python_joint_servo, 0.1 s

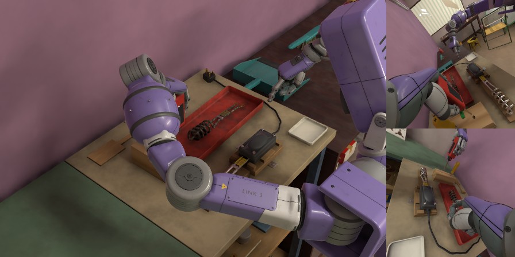R joints 143 75 -108 108 111 -57 -24, 490 -261 984, 0 0 -100, 60 80 0, 0, tips 33 78 94, 29 110 122, 6 40 64, -10 37 59. L joints 126 39 -70 67 117 -87 -50, 583 150 1088, 1 -6 -100, -11 99 -7, 35, tips 17 -22 124, 21 -72 125, 4 -73 125, -13 -67 121. Torso joints 371. Base. Camera -154 909 1926, 51 -57 -64, -74 -68 2
right.servo_j([2.498, 1.301, -1.885, 1.891, 1.934, -0.998, -0.414])
right.gripper.move(0.000)
right.move_thumb(0.033, 0.078, 0.094)
right.move_index(0.029, 0.110, 0.122)
right.move_middle(0.006, 0.040, 0.064)
right.move_ring(-0.010, 0.037, 0.059)
left.servo_j([2.193, 0.678, -1.219, 1.174, 2.038, -1.523, -0.865])
left.gripper.move(0.035)
left.move_thumb(0.017, -0.022, 0.124)
left.move_index(0.021, -0.072, 0.125)
left.move_middle(0.004, -0.073, 0.125)
left.move_ring(-0.013, -0.067, 0.121)
torso.move(0.371)
base.move(0.000, 0.000, 0.000)

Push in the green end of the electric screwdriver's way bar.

right.servo_j([2.496, 1.302, -1.886, 1.892, 1.934, -0.996, -0.415])
right.move_index(0.028, 0.110, 0.122)
right.move_ring(-0.010, 0.037, 0.058)
left.servo_j([2.247, 0.688, -1.257, 1.212, 2.040, -1.477, -0.759])
left.gripper.move(0.020)
left.move_thumb(0.022, -0.078, 0.091)
left.move_index(0.020, -0.037, 0.111)
left.move_middle(0.004, -0.053, 0.118)
left.move_ring(-0.011, -0.060, 0.119)
